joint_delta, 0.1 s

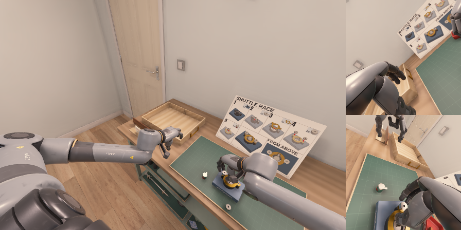R joints 57 48 -77 111 43 -48 41, 539 8 874, -1 0 -100, 71 71 -1, 30, tips 17 24 124, 26 70 125, 6 70 124, -13 40 66. L joints 10 84 -42 125 2 -36 74, 549 280 925, 34 4 -94, -92 21 -33, 69, tips 16 -4 124, 27 -89 125, 6 -89 125, -13 -40 67. Torso joints 668. Camera 126 44 1441, 71 41 -57, 50 -87 0

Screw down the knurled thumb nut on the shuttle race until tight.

R560516473467709583237501t500500500i500500500m500500500r500500500 L500500500500500500500501t500500500i500500500m500500500r500500500
